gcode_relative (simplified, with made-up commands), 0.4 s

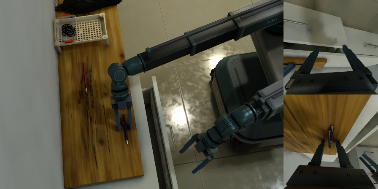R 785 175 15, 1 59 -80, -100 2 0, 37. L 559 355 7, 52 19 -84, -34 94 0, 80. Camera 764 721 1315, -5 -46 -89, -99 15 -3

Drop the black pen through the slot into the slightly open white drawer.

T1 G91 G1 X0.2 Y0.1 Z-0.2 A0.0 B0.3 C-0.1 S0.8
T2 G91 G1 X-0.2 Y0.2 Z0.3
